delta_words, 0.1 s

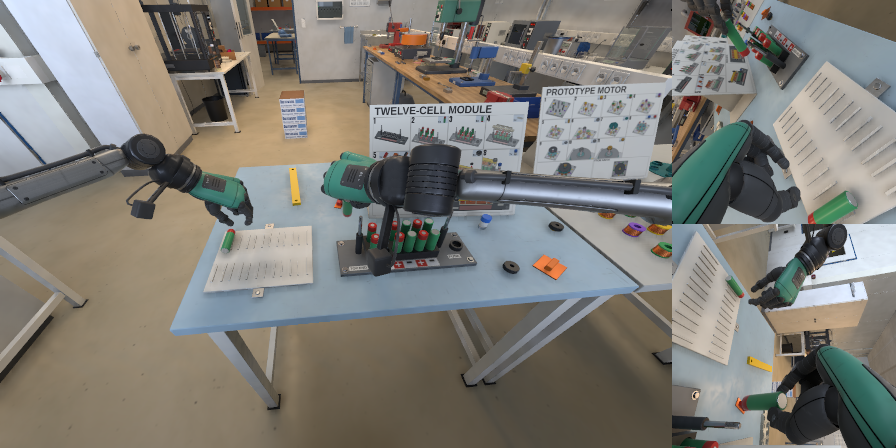R 20 271 378, 11 73 67, -92 -18 35, 7, tips 17 31 124, 16 61 126, 7 45 63, -10 43 56, -22 42 51. L -236 371 428, -7 96 26, -99 -4 -10, 12, tips 15 -28 125, 15 -67 126, 6 -43 74, -10 -40 66, -22 -39 59. Base. Head 6 35. Camera 453, -1 67 75, 100 1 0

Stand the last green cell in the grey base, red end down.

R right 15 up 1 away 15 tipnear 5 cw 8 tipleft 2 close 7t502516495i502484494m500500500r500500500l500500500 L left 36 down 19 away 7 tipaway 7 cw 1 open 1t500501500i500500500m500500500r500500500l500500500 B500500500 E500499
